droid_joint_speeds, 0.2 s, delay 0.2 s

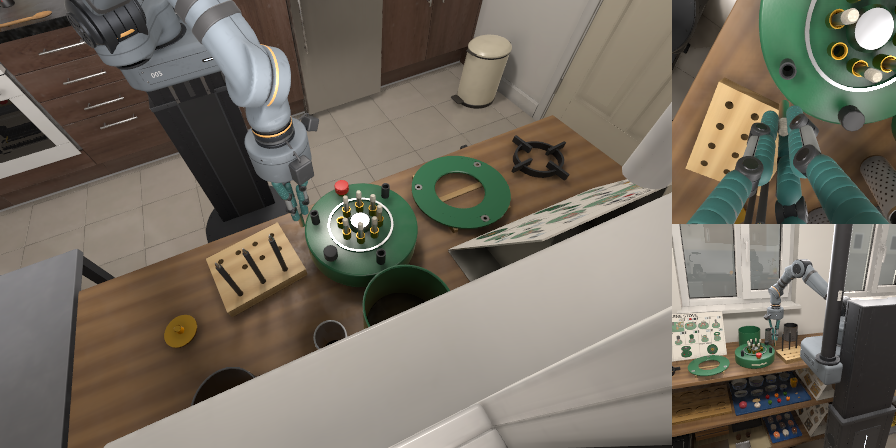R joints 16 -44 49 89 -13 49 28, 580 162 155, 0 0 -100, 20 98 0, 11. Torso joints 822. Base. Camera 1011 122 687, -56 15 -82, 38 92 -9

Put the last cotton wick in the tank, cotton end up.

[-0.32, 0.19, 0.22, -0.43, -0.07, 0.24, 0.05, 0.94, 0.000, 0.000, 0.000, 0.00]
